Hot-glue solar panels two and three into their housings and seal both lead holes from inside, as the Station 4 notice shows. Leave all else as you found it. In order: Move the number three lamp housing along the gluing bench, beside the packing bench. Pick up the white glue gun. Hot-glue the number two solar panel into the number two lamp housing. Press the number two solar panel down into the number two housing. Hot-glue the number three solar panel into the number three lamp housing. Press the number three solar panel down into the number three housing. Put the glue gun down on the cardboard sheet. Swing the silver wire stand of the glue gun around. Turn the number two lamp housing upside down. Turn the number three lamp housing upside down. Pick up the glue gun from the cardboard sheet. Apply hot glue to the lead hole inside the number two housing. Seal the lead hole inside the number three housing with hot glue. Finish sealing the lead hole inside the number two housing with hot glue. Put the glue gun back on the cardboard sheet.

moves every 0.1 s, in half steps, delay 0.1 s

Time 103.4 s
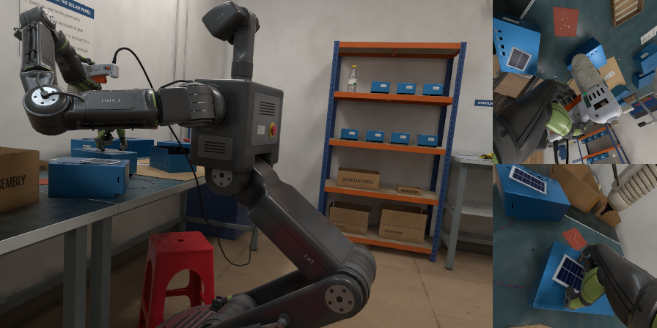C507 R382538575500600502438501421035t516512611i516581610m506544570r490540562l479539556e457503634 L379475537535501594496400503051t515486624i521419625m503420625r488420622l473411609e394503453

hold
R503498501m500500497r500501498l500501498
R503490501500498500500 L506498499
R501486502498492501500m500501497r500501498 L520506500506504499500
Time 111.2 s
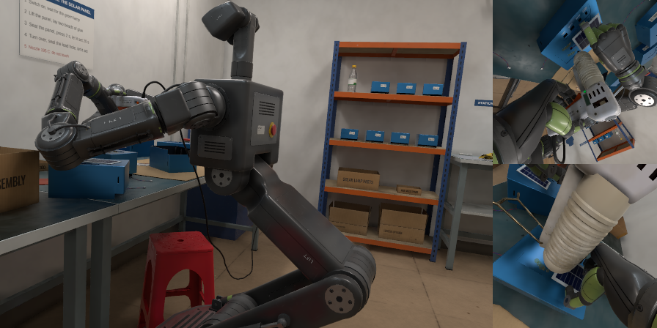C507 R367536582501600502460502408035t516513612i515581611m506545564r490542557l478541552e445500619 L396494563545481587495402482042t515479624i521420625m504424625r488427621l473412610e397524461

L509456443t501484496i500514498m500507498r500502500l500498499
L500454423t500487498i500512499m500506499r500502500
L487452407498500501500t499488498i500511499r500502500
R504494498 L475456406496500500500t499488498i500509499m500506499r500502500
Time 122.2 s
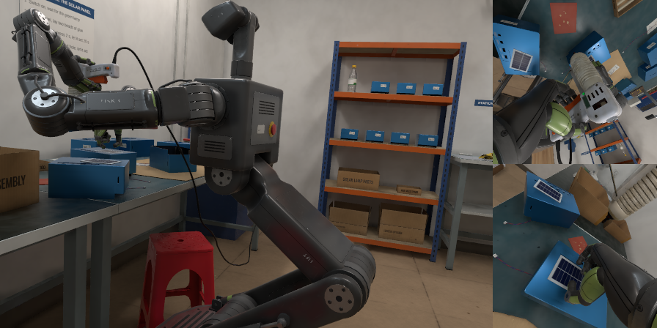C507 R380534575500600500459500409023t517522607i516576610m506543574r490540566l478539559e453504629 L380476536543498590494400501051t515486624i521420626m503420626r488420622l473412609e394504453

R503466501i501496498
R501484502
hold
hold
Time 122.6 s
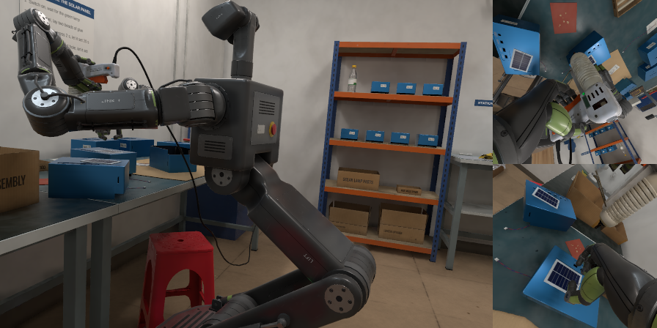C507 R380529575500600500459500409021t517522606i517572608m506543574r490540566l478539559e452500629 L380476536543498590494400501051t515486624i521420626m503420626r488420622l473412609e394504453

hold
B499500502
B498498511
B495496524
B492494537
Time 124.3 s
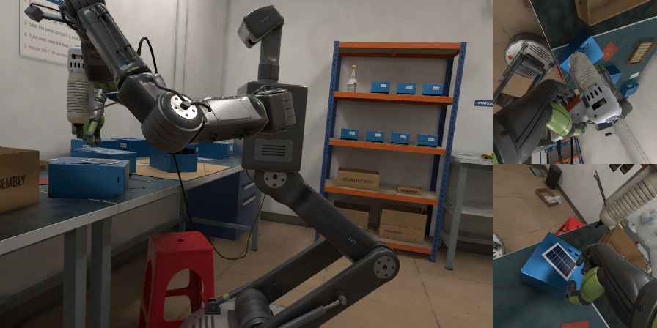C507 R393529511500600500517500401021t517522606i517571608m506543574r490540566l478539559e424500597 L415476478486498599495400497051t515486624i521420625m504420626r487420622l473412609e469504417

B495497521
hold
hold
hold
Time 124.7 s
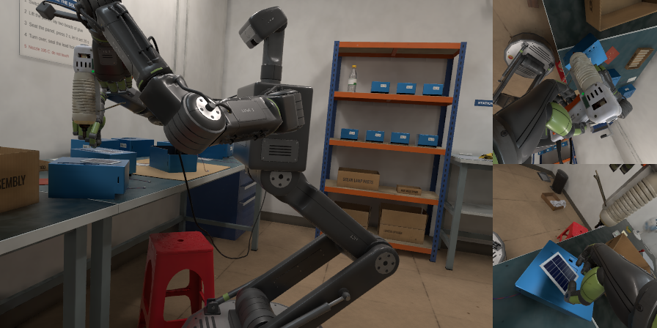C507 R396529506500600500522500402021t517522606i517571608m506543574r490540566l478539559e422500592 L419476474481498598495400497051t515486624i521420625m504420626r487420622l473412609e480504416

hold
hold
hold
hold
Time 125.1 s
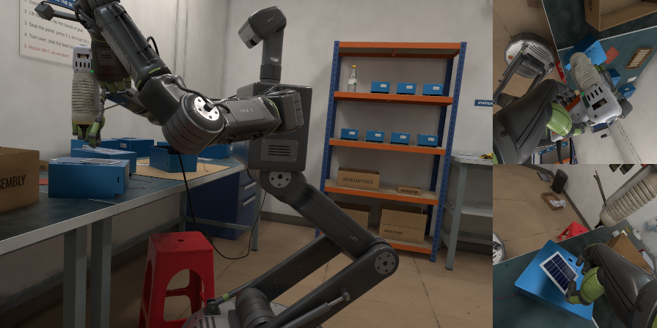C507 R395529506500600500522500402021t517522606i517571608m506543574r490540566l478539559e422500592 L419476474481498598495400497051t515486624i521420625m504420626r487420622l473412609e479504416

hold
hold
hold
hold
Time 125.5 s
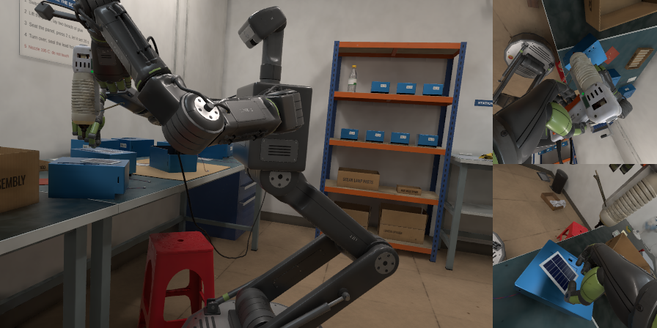C507 R395529506500600500522500402021t517522606i517571608m506543574r490540566l478539559e422500592 L419476474481498598495400497051t515486624i521420625m504420626r487420622l473412609e479504416

hold
R508502500500510500500t499497500i499505499
R517506498502522500500t498488508i498512507
R522510494502530500500
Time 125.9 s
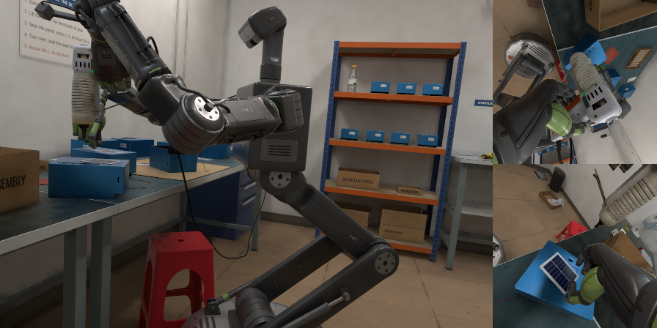C507 R396530506500600501517501401023t516520606i516574608m506543574r490540566l478539559e422500593 L419476474481498598495400497051t515486624i521420625m504420626r487420622l473412609e480504416

R524512493502534500500i499507506
R522512494502532500500t499497502i500502502
R519508496502526502500
R513504499502516502500t500500501 Lt499490499m500507498
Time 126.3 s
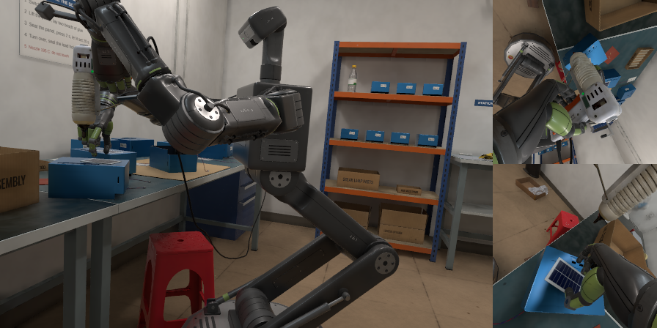C507 R401532504500600502494502400039t515510614i515584615m506543574r490540566l478539559e422501597 L419476474481498598495400497051t515486624i521420625m504420626r487420622l473412609e480504416

R506500501500506500500
hold
hold
hold
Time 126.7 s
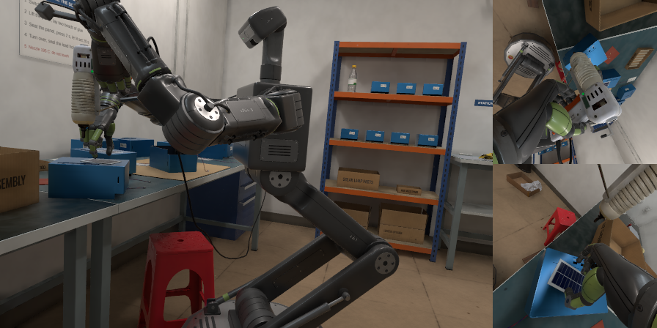C507 R402533504500600503489502401039t515510615i515584616m506543574r490540566l478539559e422501597 L419476474481498598495400497051t515486624i521420625m504420625r487420622l473412609e479504416

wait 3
R503504505
R504512509
R504516509
R503516505500500502500
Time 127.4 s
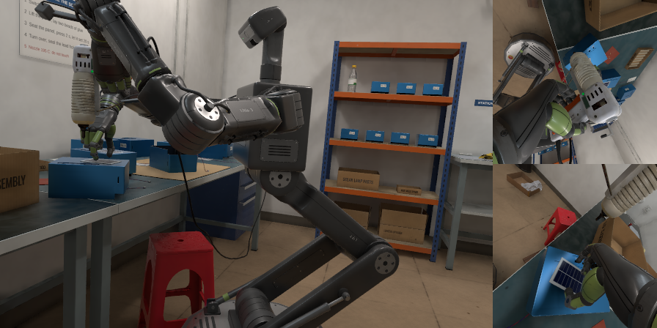C507 R402535505500600502489502401039t515510615i515584616m506543574r490540566l478539559e422501598 L419476474481498598495400497051t515486624i521420625m504420625r487420622l473412609e479504416

R502512502
R502508502
R502504502
hold
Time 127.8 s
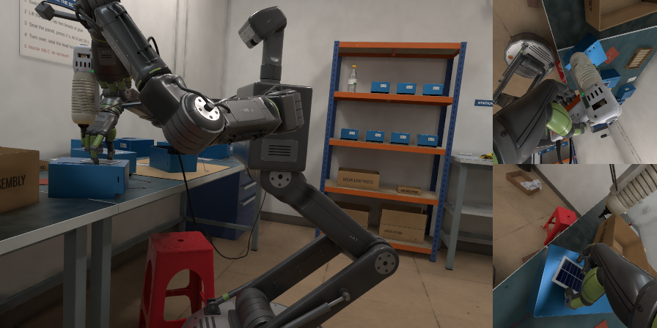C507 R402537505499600502489502401039t515510615i515584615m506543574r490540566l478539559e423503599 L419476474481498598495400497051t515486624i521420625m504420625r487420622l473412609e479504416

hold
R502506502i501495493
R502510502
R502510502i500497497
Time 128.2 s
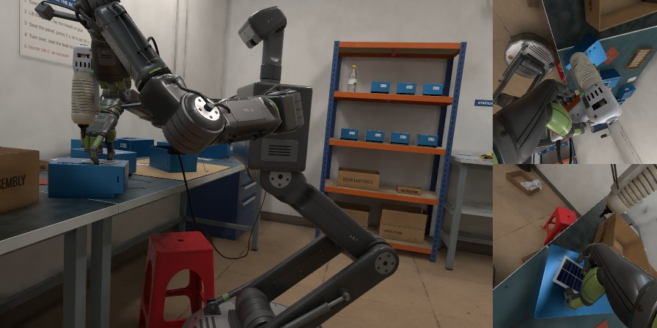C507 R402537505499600502489502401038t514510615i515581612m506543574r490540566l478539559e423503599 L419476474481498598495400497051t515486624i521420625m504420625r487420622l473412609e479504416

R502510502t501504500i500500504m500500499r500500499
R502510502t501506500i500499505m500500497r500500497l501500497
R501512504i500499504
Rt501506497i500498500m500500497r500500497
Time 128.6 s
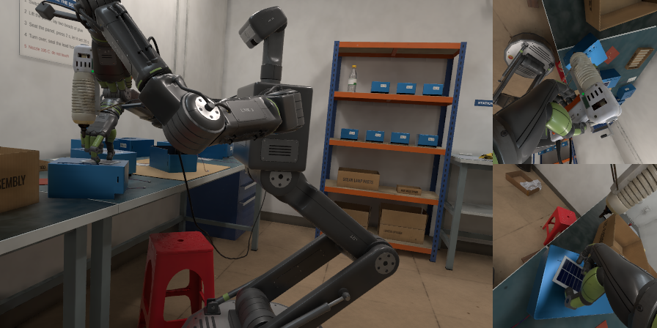C507 R402537505498600501489501401035t515511614i516578612m506544573r490540564l479539558e423503599 L419476474481498598495400497051t515486624i521420625m504420625r487420622l473412609e479504416

Rm500500497r500500497l501500498
hold
Rt500506498i500498500m500500497r500500497l500500498
hold
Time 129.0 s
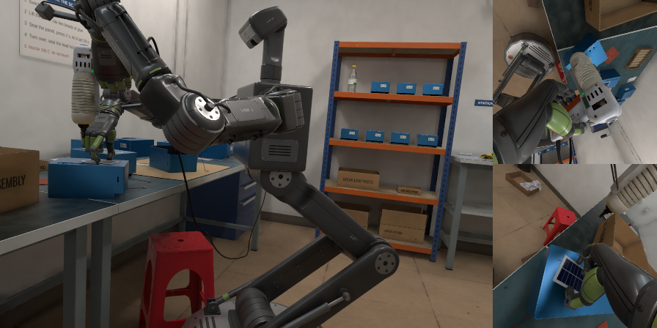C507 R402538505498600501489501401034t515512612i516577610m506544569r490540561l479539555e423504599 L419476474481498598495400497051t515486624i521420625m504420625r487420622l473412609e479504416

R502504502m500500497r500501498l500501498
R502496502502498498500 L503498503
R500490500502490498500t501505499i500499500m500501497r500501499 L516506510505502503500
R500486500502478500500r499501499l500501499 L535516520508504508500
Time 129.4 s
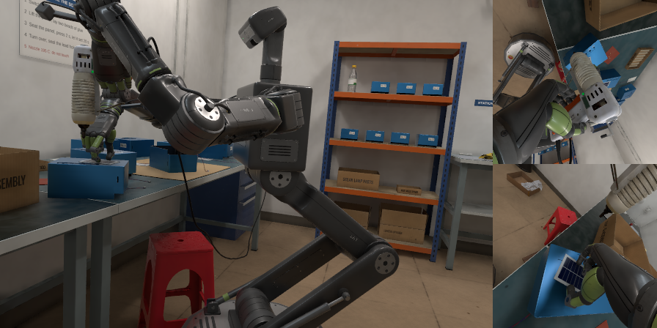C507 R402537505499600502490502400029t515516611i516575610m506544566r490541559l479540553e423504599 L419476475481498598495400497051t515486624i521420625m504420625r487420622l473412609e479504416

R498480498502466500500i500500499 L554530534515506514500
R494480499500460500500t500501499r499501499e495488468 L564540545519508518500
R490486498500468500500t501500496i501498498m500499510r500499508l500498507 L548536543515508514500
R492494500i501493498 L521516525
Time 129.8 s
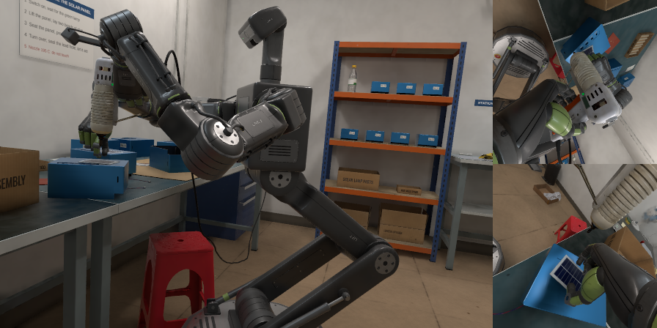C507 R401534504499600503515503401027t516518610i516575609m506545565r490542558l478541553e422502595 L430483482487486598505401487051t515486624i521420625m504420625r487420622l473412609e489514412

Rt500500497
Rt500505499i500495500
Ri500495500
Ri501495500
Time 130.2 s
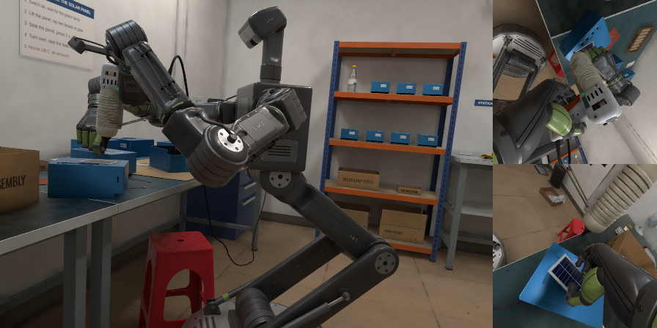C507 R400534504499600503518503402021t516520606i517568608m506543574r490540566l478539560e422502593 L431485484488484598506401485051t514486624i521420625m504420625r487420622l473412609e491517412

Ri501495500
Rt501504500i501495500
Ri501495500
Rt501504500i500495500
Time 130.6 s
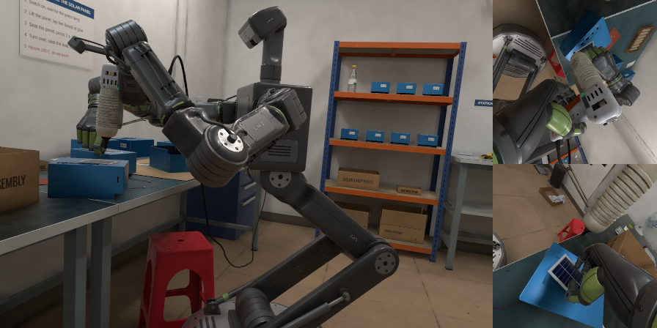C507 R400534504499600503517503402013t517525606i518562608m506543574r490541566l478539560e422502593 L431485484488484598506401485051t514486624i521420625m504420625r487420622l473412609e491517412

Rt500504500i500495500
Rt500505500i500495500
Rt500505500i501495500
Rt500505500i501495500
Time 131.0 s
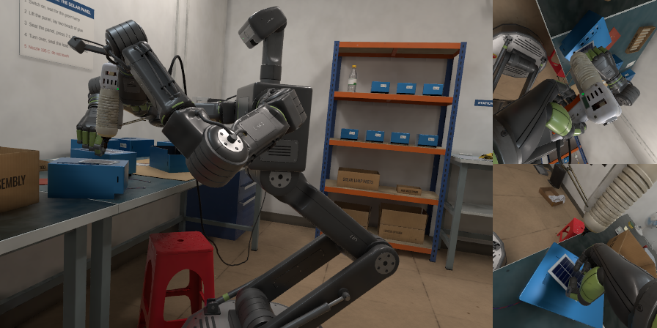C507 R400534504499600503517503402005t517530607i518557608m506543574r490541566l478539560e422502593 L431485484488484598506401485051t514486624i521420625m504420625r487420622l473412609e491517412

Rt500504500i500495500
Rt500504500
Rt500504500
Rt500504500
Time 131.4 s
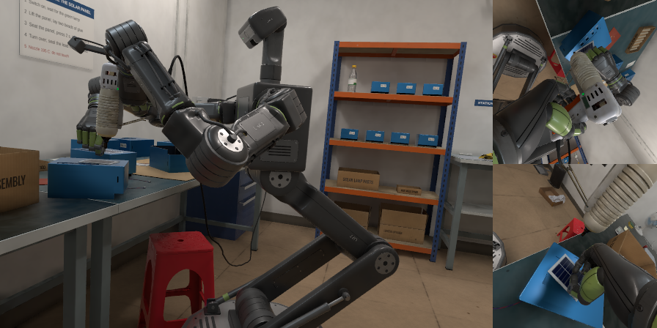C507 R400534504499600503517503402000t517535607i519552608m506543574r490541566l478539560e422502593 L431485484488484598506401485051t514486624i521420625m504420625r487420622l473412609e491517412

Rt500504500
Rt500505499i500499499
Rt500505499
Rt500501499i500498499
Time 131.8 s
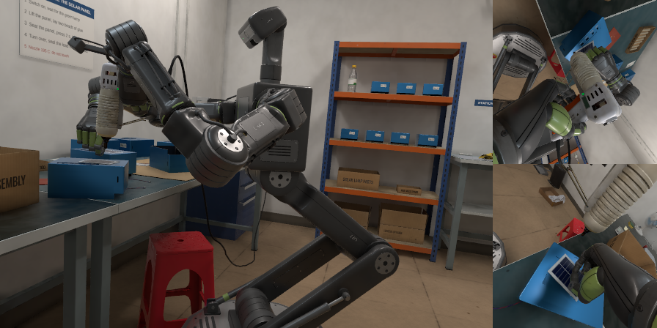C507 R400534504499600503517503402000t517539607i519552608m506543574r490541566l478539560e422502593 L431485484488484598506401485051t514486624i521420625m504420625r487420622l473412609e491517412

Rt501501498i501497498m500500498r500500498l501500498
Rm500500497r500500497l501500497
Rm500500497
Rt500502499m500500497r500500497l500501498 Lt501490499i501507500m500507499r501502500
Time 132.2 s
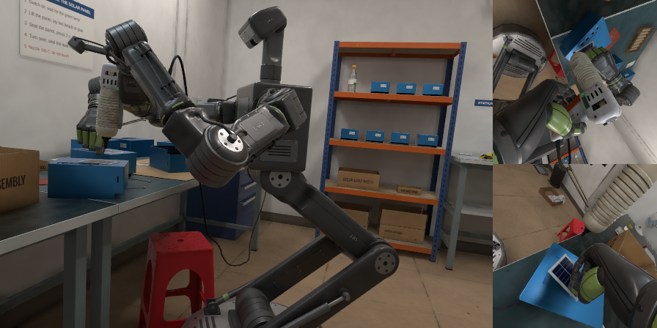C507 R400534504499600503517503402000t518539606i520551607m506544572r490540564l479539557e422502593 L431485484488484598506401485051t514486624i521420625m504420625r487420622l473412609e491517412

Rm500500497r500501498l500501498
Rr500501498
hold
hold
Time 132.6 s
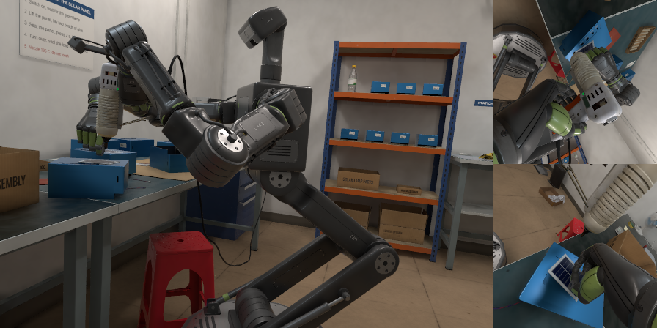C507 R400534504499600503517503402000t518539606i520551607m506544569r490541561l479540555e422502593 L431485484488484598506401485051t515486624i521420626m504420626r488421622l473411609e491517412

hold
hold
hold
hold
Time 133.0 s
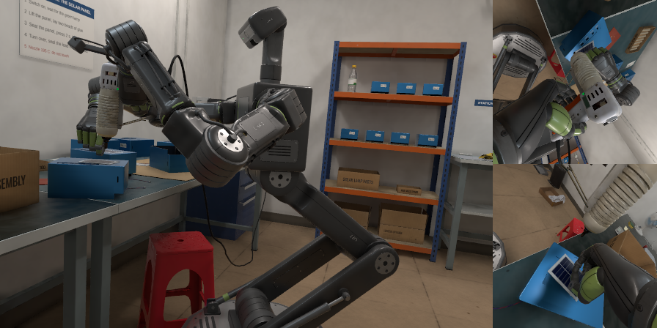C507 R400534504499600503517503402000t518539606i520551607m506544569r490541561l479540555e422502593 L431485484488484598506401485051t515486624i521420626m504420626r488421622l473411609e491517412

hold
hold
hold
hold
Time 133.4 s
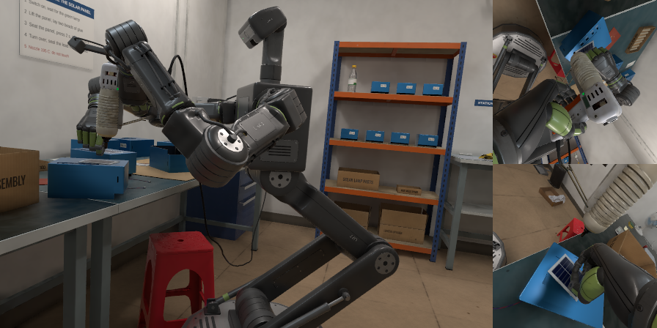C507 R400534504499600503517503402000t518539606i520551607m506544569r490541561l479540555e422502593 L431485484488484598506401485051t515486624i521420626m504420626r488421622l473411609e491517412

hold
hold
hold
hold
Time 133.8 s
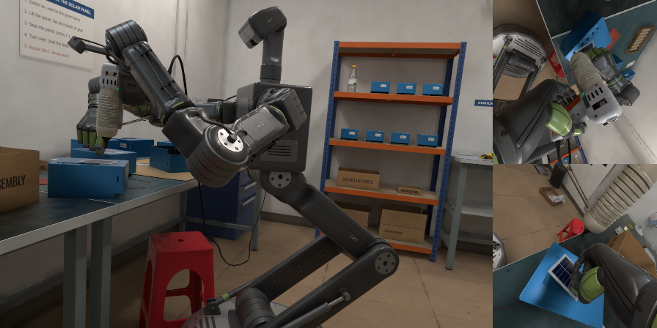C507 R400534504499600503517503402000t518539606i520551607m506544569r490541561l479540555e422502593 L431485484488484598506401485051t515486624i521420626m504420626r488421622l473411609e491517412

R503496503498506500500
R506494501498516500500t499498502i499503502
R508494502498526500500t498488506i497517507m500500503r500500502l500500502
R510494502498532502500t497475510i496529509m500500505l501498503
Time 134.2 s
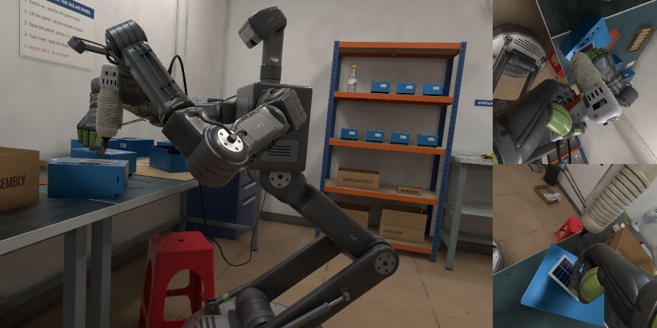C507 R400534504499600502510502401000t517538607i519552608m506544569r490541561l479540555e422502594 L431485484488484598506401485051t515486624i521420626m504420626r488421622l473411609e491517412

R507494504498528502500t496476507i496529506m500500505
R505494503498520500500t499484503r500500502l500499503
R503496503498512500500t500491500r500500502
Rt500495500r500500502
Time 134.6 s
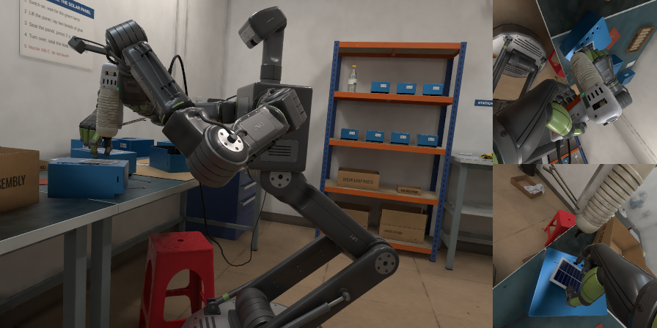C507 R401533504499600501492501400035t514513615i515583616m506543574r490541564l479538559e422501598 L432485484488484598506401485051t515486624i521420626m504420626r488421622l473411609e491517412

Rt500497500
Rr500499501
Rt501500500
hold
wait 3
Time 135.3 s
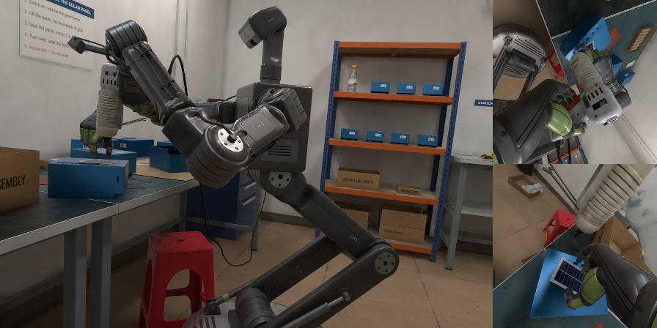C507 R402533504499600501491501400039t515510615i515584616m506543574r490540566l478539560e422501599 L431485484488484598506401485051t515486624i521420626m504420626r488421622l473411609e491517412

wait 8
R500506502
R500514502
R500516502502500500500
R500514502
R502512500
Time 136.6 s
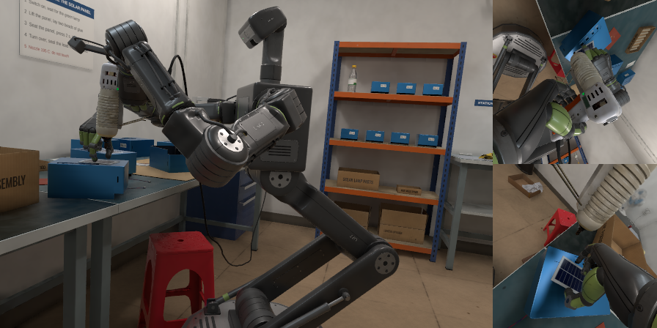C507 R401536504499600501491501400039t515510615i515584616m506543574r490540566l478539560e422502598 L431485484488484598506401485051t515486624i521420626m504420626r488421622l473411609e491517412

R502508500
R502504502
hold
hold
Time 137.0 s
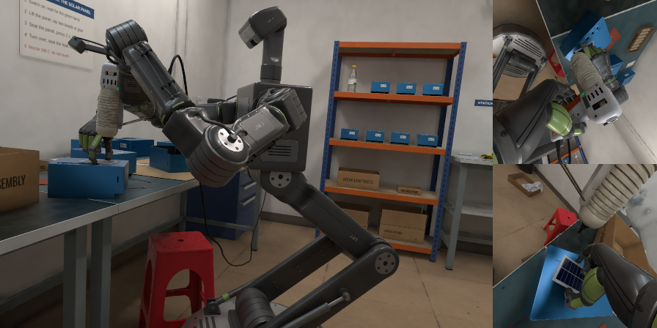C507 R401537504499600501491501400039t515510615i515583616m506543574r490540566l478539560e422503598 L432485484488484598506401485051t515486624i521420626m504420626r488421622l473411609e491517412

R502506502t501505493i501495493
R502508502
R501508504t500502498i501496495
R503506503t499501503i500498503l501501499
Rt499503504i500496504m500500497r500500497l501500497
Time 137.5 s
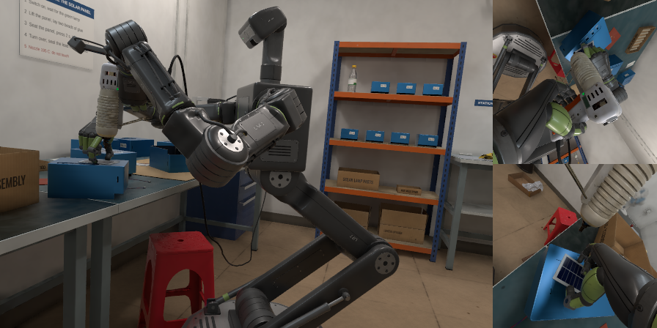C507 R401538504499600501491501400035t516513609i515582609m506543574r490540566l478539560e423504598 L431485484488484598506401485051t515486624i521420626m504420626r488421622l473411609e491517412

hold
R501510504500500498500i501496501m500500497r500500497l501500497
Rt500504500i501496499m500500497r500500497l501500497
Rt500505499m500500497
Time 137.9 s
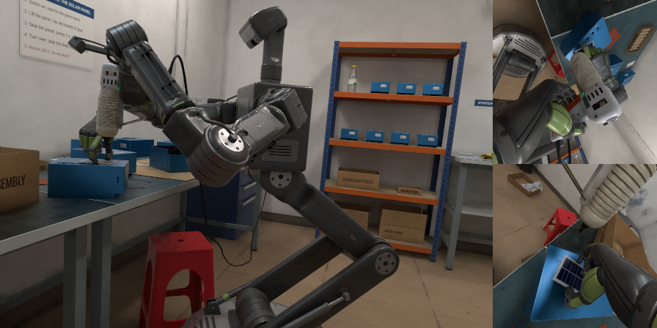C507 R401538504499600501491501400035t515513613i515581613m506543571r490540563l479539557e422504598 L432485484488484598506401485051t515486624i521420626m504420626r488421622l473411609e491517412

Rm500500497r500500497l500500498
R501510504
R501502504t500505499m500500497r500501498l500501499
R501494504500498500500
R501490504500490500500
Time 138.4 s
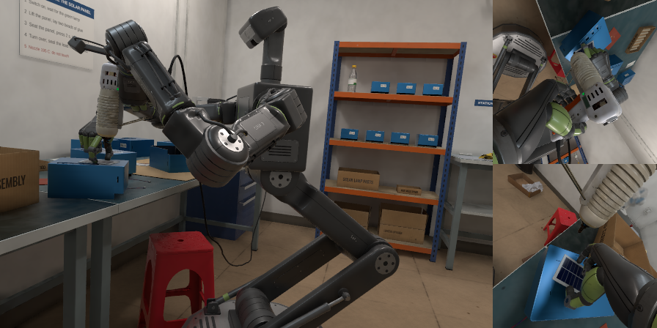C507 R401538504499600501491501400034t515513612i515581612m506544567r490540559l479539554e422504598 L431485484488484598506401485051t515486624i521420626m504420626r488421622l473411609e491517412

R499486506500480502500i500495499m500501498r499501499l500501499
R497482505500466502500
R493480505500460502500 L503496503
R479486502500466500500i501495499r500501499
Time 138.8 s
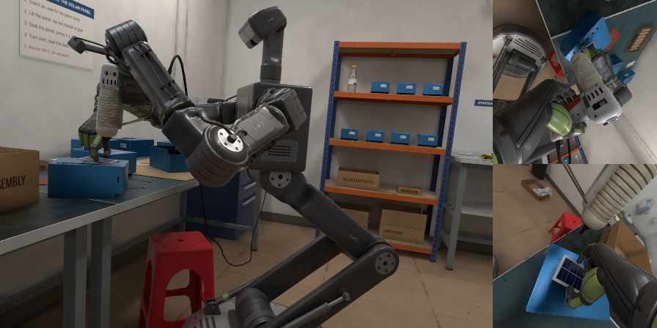C507 R400536505499600501505501400035t515513611i515581612m506544564r490541558l479541553e422503597 L431485484488484598506401485051t515486624i521420626m504420626r488421622l473411609e491517412

R466492497500478500500e497486467
R457500493500490500500
R451502489500496502500 L503498505
R453504490 L512504511503500503500
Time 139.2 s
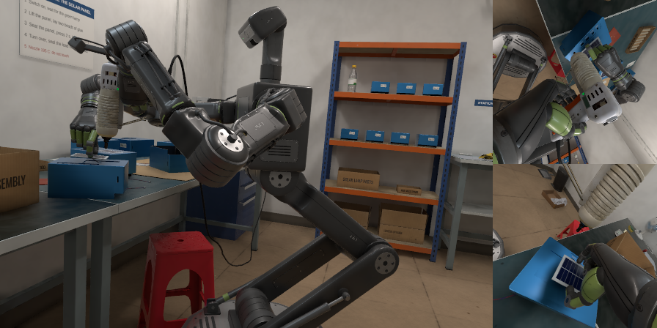C507 R394534504498600501523502403035t515513611i515581612m506545564r490542558l478541553e422501590 L432485484488484598506401485051t515486624i521420626m504420626r488421622l473411609e491517412

R459502493 L519510518505502505500
R476500497 L510516531
L493518541
L484518548
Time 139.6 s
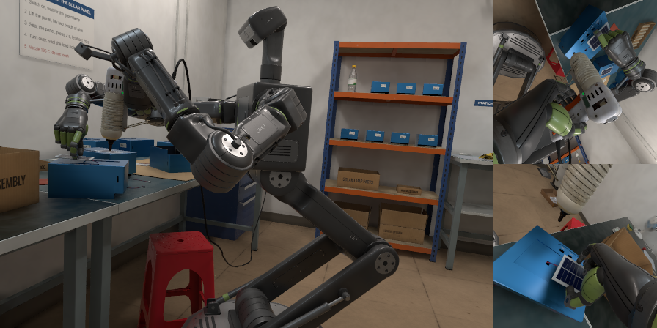C507 R385535502498600501524502403035t515513611i515581612m506545564r490542558l478541553e422500582 L434487487489482598508402483051t515486624i521420626m504420626r488421622l473411609e493520412

L480518547
L481516539
L485512532
L492504519
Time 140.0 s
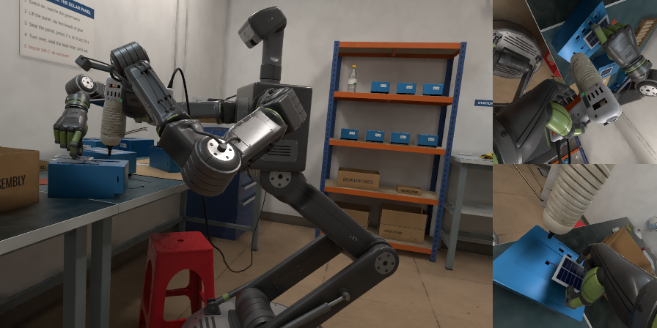C507 R385535502498600501523502403035t515513611i515581612m506545564r490542558l478541553e422500582 L429492496489482598508402483051t515486624i521420626m504420626r488421622l473411609e488523416

hold
hold
hold
hold
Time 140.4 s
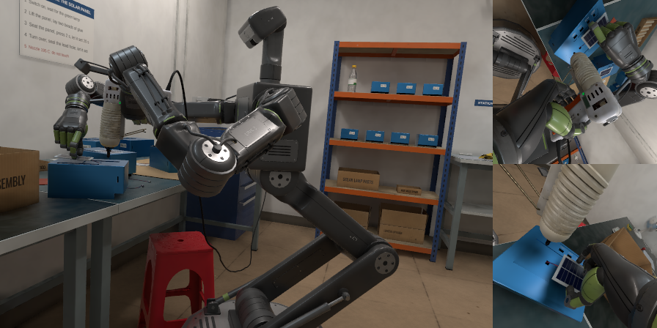C507 R385535502498600501523502403035t515513611i515581612m506545564r490542558l478541553e422500582 L428493498489482598508402483051t515486624i521420626m504420626r488421622l473411609e487523417

Lt501490499i499507499r499501500
hold
hold
hold
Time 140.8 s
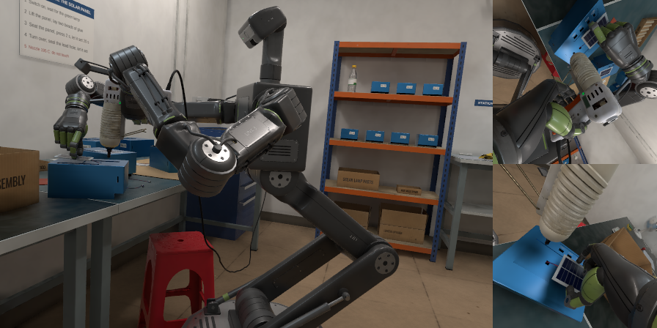C507 R385535502498600501523502403035t515513611i515581612m506545564r490542558l478541553e422500582 L428493498489482598508402483051t516486624i521420625m504420626r487421622l473412609e487523417

hold
hold
hold
hold
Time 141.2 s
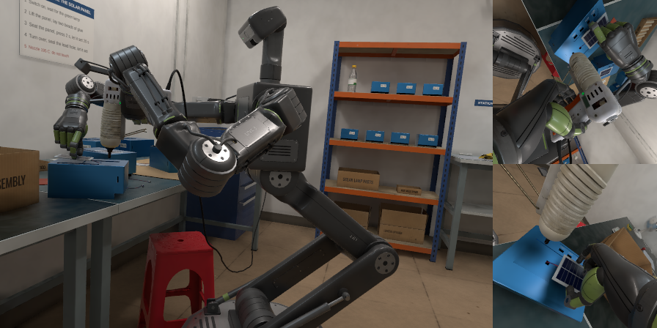C507 R385535502498600501523502403035t515513611i515581612m506545564r490542558l478541553e422500582 L428493498489482598508402483051t516486624i521420625m504421626r487421622l473412609e487523417

Lt499490499r501501500
hold
hold
hold
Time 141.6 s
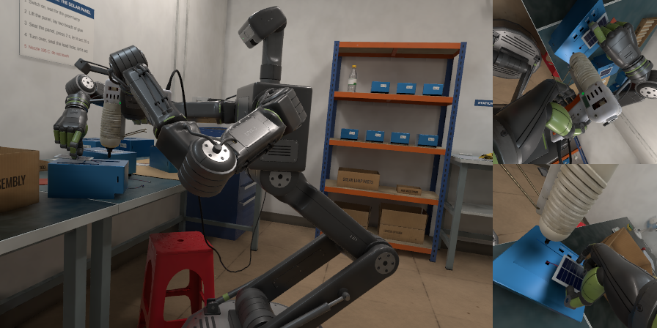C507 R385535502498600501523502403035t515513611i515581612m506545564r490542558l478541553e422500582 L428493498489482598508402483051t515486624i521420625m504420626r488421622l473411609e487523417

hold
hold
L503498505
L508504510
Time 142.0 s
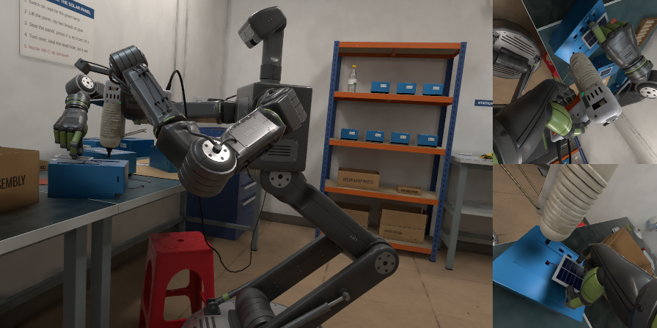C507 R385535502498600501523502403035t515513611i515581612m506545564r490542558l478541553e422500582 L428493498489482598508402483051t515486624i521420625m504420626r488420622l473411609e487523417

L513512517500502502500
L511508515
L507502508
hold
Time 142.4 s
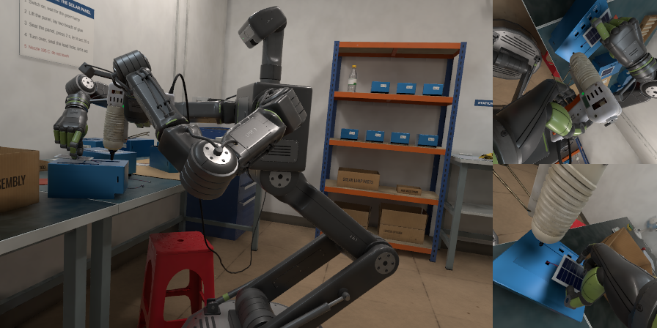C507 R385535502498600501523502403035t515513611i515581612m506545564r490542558l478541553e422500582 L430495500490482598508402483051t515486624i521420625m504420626r488420622l473411609e487524417

hold
L490496500
L480494498t500480497i500512499m501510498r500503500
L476494497502500498500t501465491i500520497m501514497r500505500l500499500
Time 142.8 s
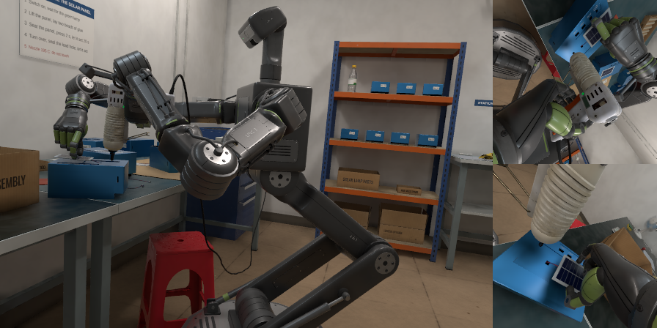C507 R385535502498600501523502403035t515513611i515581612m506545564r490542558l478541553e422500582 L429495500490482598508402483051t515486624i521420625m504420626r488420622l473411609e487524417

L478494497t503455484i500526494m501517495r500506499l499500500
L482494498500500500500i499527494r500506499
L484494499i499528494m500517495r500507499l500501500
L488496499t505463486i499529493l500501500
